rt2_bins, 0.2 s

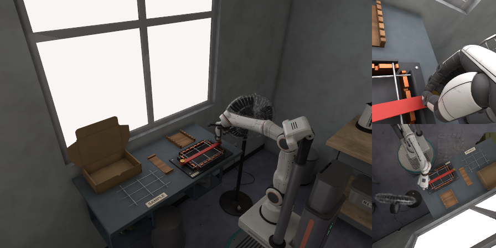R 601 -71 70, 1 0 -100, 77 -64 0, 4, tips 34 63 171, 34 82 177, 9 94 180, -15 61 80, -31 59 72. Base. Camera -381 1093 1101, 65 -56 -51, -66 -75 0

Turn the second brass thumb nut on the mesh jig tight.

0 128 128 128 128 128 128 246 129 126 129 128 129 128 128 132 128 128 128 128 128 128 128 128 128 128
